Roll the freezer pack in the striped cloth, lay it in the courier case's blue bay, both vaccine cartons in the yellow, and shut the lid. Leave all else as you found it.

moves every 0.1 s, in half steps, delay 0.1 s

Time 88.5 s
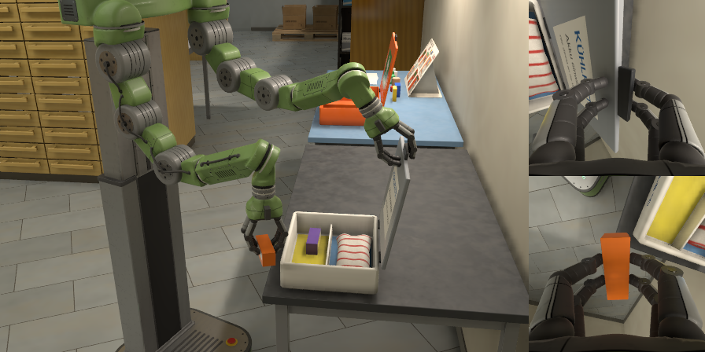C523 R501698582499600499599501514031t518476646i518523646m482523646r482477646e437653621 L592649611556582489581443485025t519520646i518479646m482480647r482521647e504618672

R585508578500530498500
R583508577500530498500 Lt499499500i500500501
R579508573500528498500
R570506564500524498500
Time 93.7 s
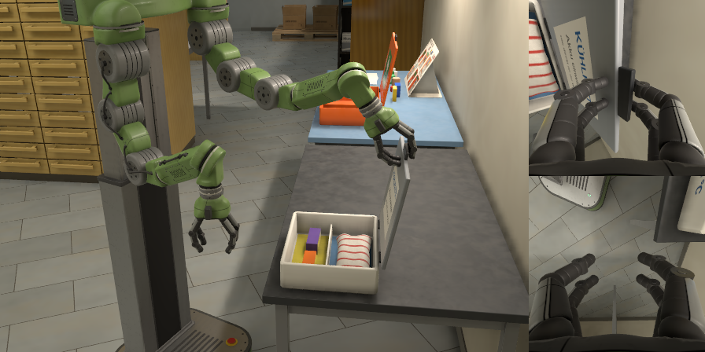C523 R460698582501600500599499485060t518462647i518538647m482538646r482462647e408660634 L592649611556582489581443485025t518521647i518480647m482480647r482521647e504618672

R459498489
hold
hold
hold
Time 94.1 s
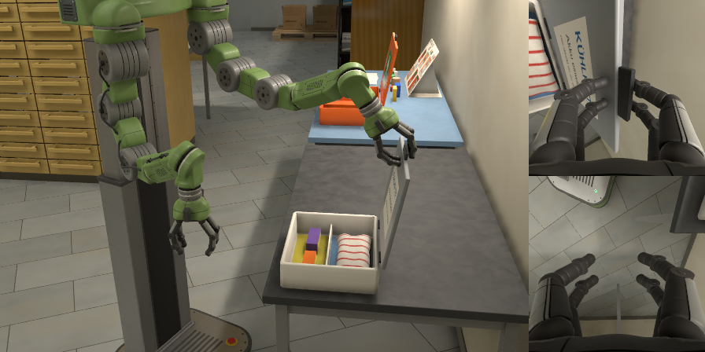C523 R450697578501600500599499485060t518462647i518538647m482538646r482462647e405658637 L592649611556582489581443485025t519521646i518480647m482480647r482521647e505618672

R498498502 Lt499498500
R498498502 L493498505
L462494511500498500500
L427492517502496502500
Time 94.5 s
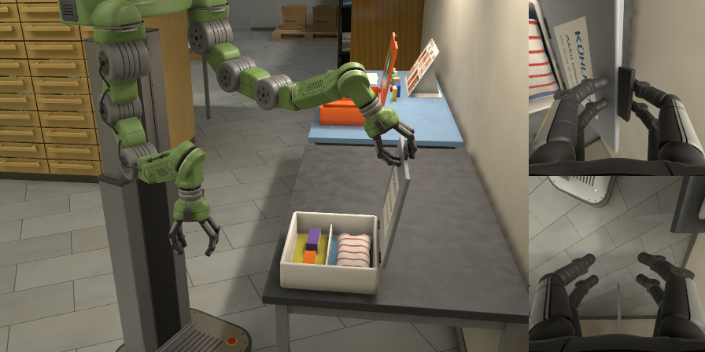C523 R450697578500600500599500485060t518462647i518538647m482538646r482462647e405657637 L591648611556582489581443485024t518520646i518480647m482480647r482521647e503620672

L407496520i500500499
L403498520499498504500i500499500
L405506520
L409512518501498504500t501500500
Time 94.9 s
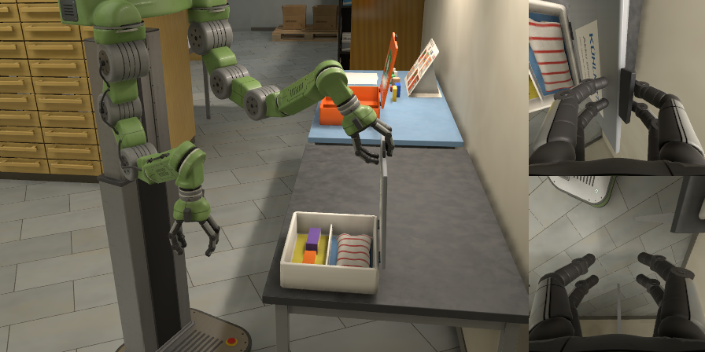C523 R450697578500600500599500485060t518462647i518538647m482538646r482462647e405657637 L572647615555583490582444487023t518520646i518480646m482480647r482521647e492630676

L409522516
L411528517501498504500
L413534517501500504500
L413538515501500504500t500501500
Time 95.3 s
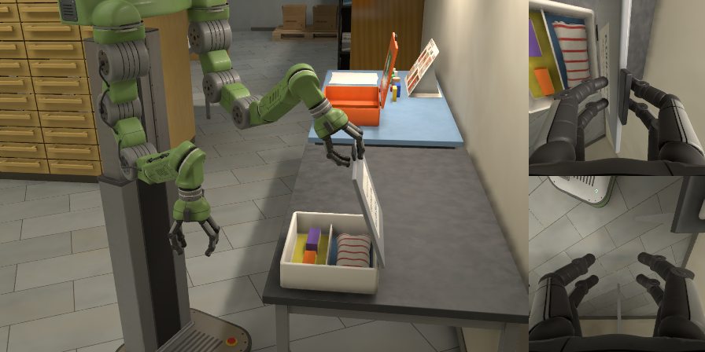C523 R450697578500600500599500485060t518462647i518538647m482538646r482462647e405657636 L554652618554584491583445487024t519520646i518480647m482480647r482521647e481638681

L415546515501500504500
L421552516501498504500
L426558515501498504500
L430562513501500504500
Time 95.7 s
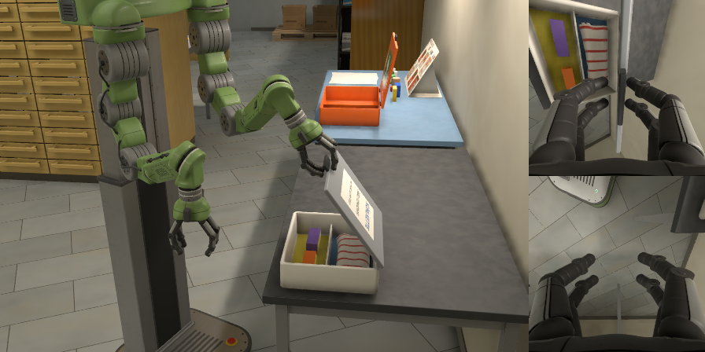C523 R450697578500600500599500485060t518462647i518538647m482538646r482462647e405657636 L538661620552585491584447487025t519521646i518480647m482480647r482521647e474644686

L436566512501500504500
L442570513
L448568511502500502500
L457566508499500504500
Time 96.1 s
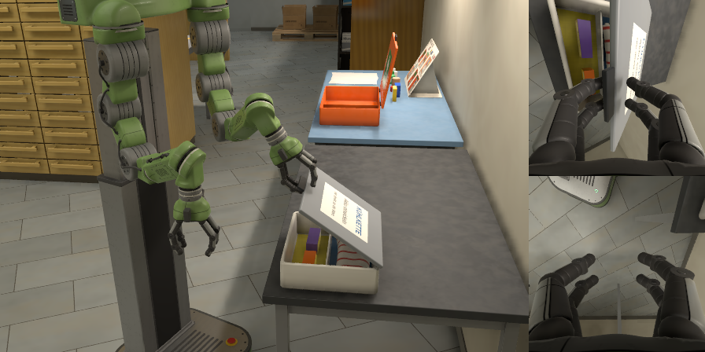C523 R450697578500600500599500485060t518462647i518538647m482538646r482462647e405657636 L523677623550586492585449487025t519521646i518480647m482480647r482521647e465653695

L465562508499500504500
L471560506
L473558507500500502500
L475560507
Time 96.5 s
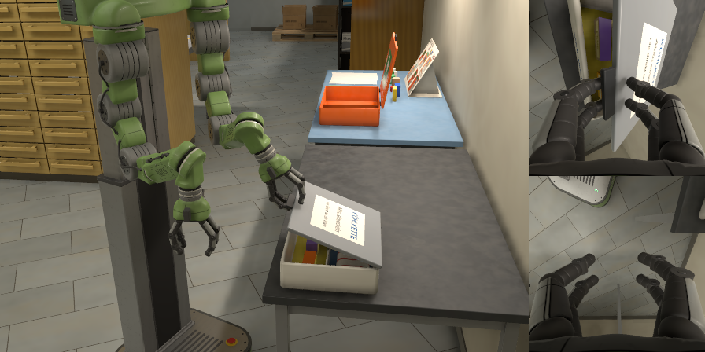C523 R450697578500600500599500485060t518462647i518538647m482538646r482462647e405657636 L517688624549587492586450487025t519521646i518480647m482480647r482521647e462656698

L481560506500502502500
L483560506
L485552504500500502500
L489546505
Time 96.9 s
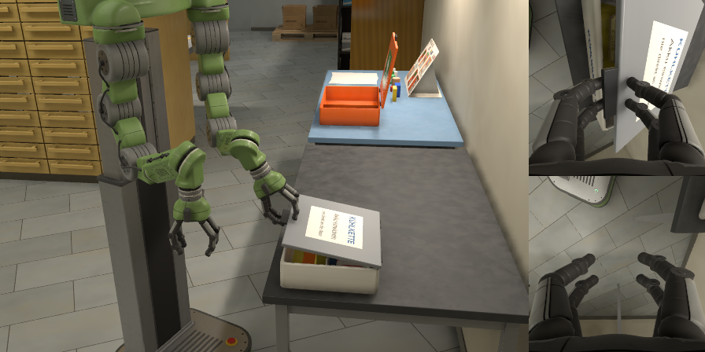C523 R450697578500600500599500485060t518462647i518538647m482538646r482462647e405657636 L512703625548587493586452486025t519521646i518479647m482479647r482521647e460660703

L494540503500500502500
L496536503i500502499m500502499r500498499
L496532503
L496532503501500504500t499499500i500504498m500504498r500496500
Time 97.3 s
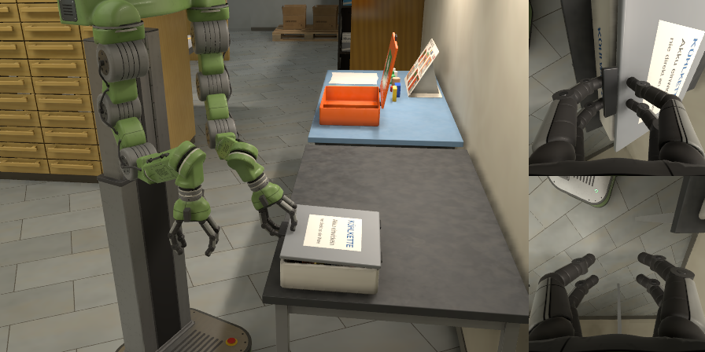C523 R450697578500600500599500485060t518462647i518538647m482538646r482462647e405657636 L511710625548587492586451486028t519521647i518477648m482477648r482523646e459661704

L498524502i500505498m500505498r500498500
Lt500495499i500510497m500511497r500493499
Lt500491497i500514495m500515495r500487496
Lt500489497i500516495m500517495r500484496
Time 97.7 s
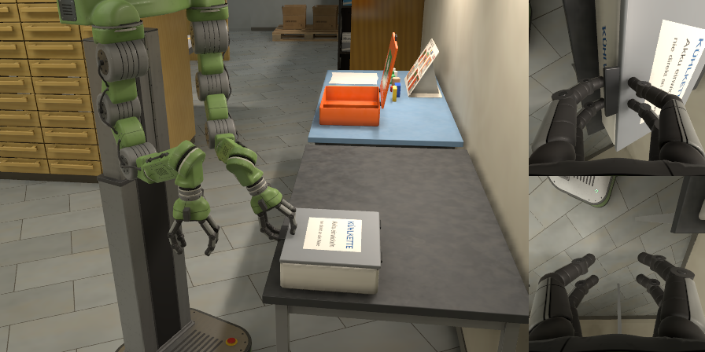C523 R449697579500600500599500485060t518462647i518538647m482538646r482462647e405657636 L510713625548587492586451487029t519523647i518477647m482477647r482525646e459661704

Lr500485496
L496504503t500493498i500510497m500510496r500489498
L487496504t500501500i500500499m500500499r500498500
L471488506t500506500i500493499m500493499r500503500
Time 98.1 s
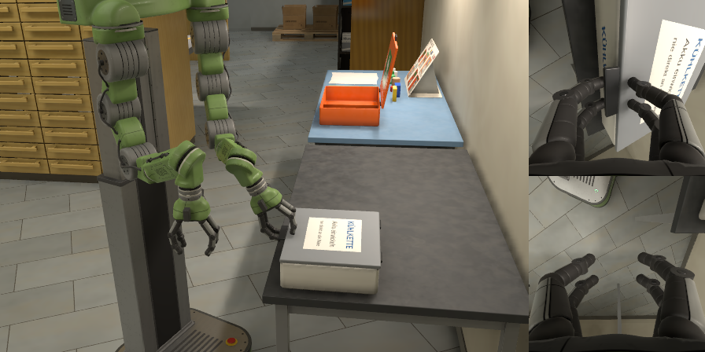C523 R450697578500600500599500485060t518462647i518538647m482538646r482462647e405658636 L510713625549587492586451486028t519522646i518479647m482478647r482525646e459662704

L452476510t500503500i500496499m500496499r500499500
L446446511t500507500i500491500m500492500r500506500
L444418513t500510500i500489500m500489500r500511500
L448400511t500515500i500485500m500484500r500516500
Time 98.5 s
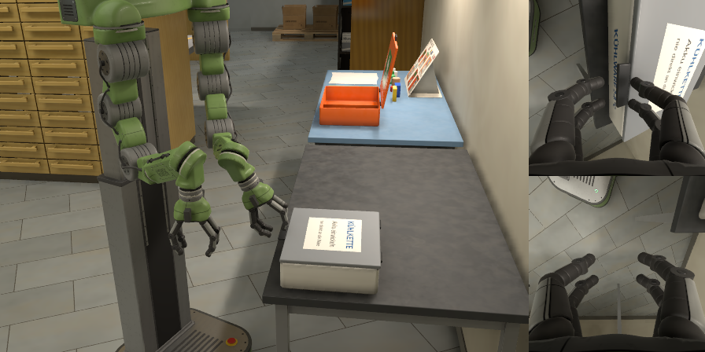C523 R450697578500600500599500485060t518462647i518538647m482538646r482462647e405657636 L501705626547588492587453486041t519529647i518472646m482472646r482528646e456661706

L457404508t500517500i500483500m500482500r500518500
L473438505t500517500i500482500m500482500r500518500
L490476503
hold
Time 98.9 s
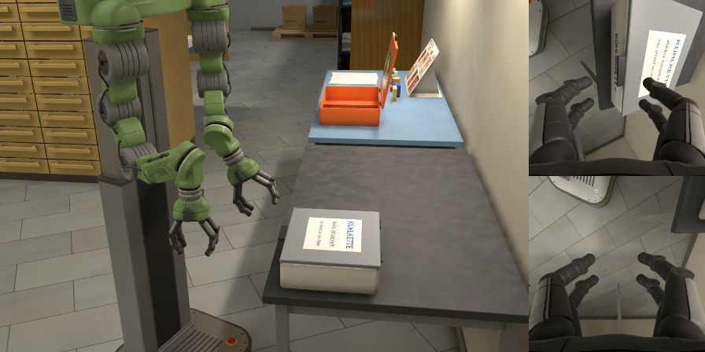C523 R450697578500600500599500485060t518462647i518538647m482538646r482462647e405657636 L493689628546588492587453486082t519550647i518452647m482451647r482549647e455658705

hold
hold
hold
L500498502
